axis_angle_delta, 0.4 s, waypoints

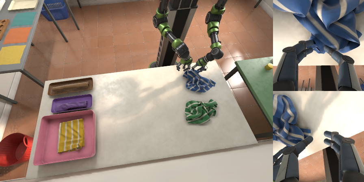R 399 -85 107, 0 0 -100, -45 -89 0, 29, tips 0 -24 146, 12 23 147, -12 22 146. L 391 78 43, 0 0 -100, -12 -99 0, 28, tips 0 23 145, 12 -22 147, -12 -22 147. Base. Camera 1014 -570 1057, -44 5 -90, 15 99 -1

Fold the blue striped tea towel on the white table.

right position: 0.0 0.0 0.0; gripper: 2.8; thumb: 0.0 0.0 0.0; index: 0.0 0.0 0.0
left position: 0.0 0.0 0.0; gripper: 0.2; thumb: 0.0 -1.5 -0.5; index: 0.0 1.1 -0.3; middle: 0.0 1.1 -0.3
base: 0.0 0.0 0.0
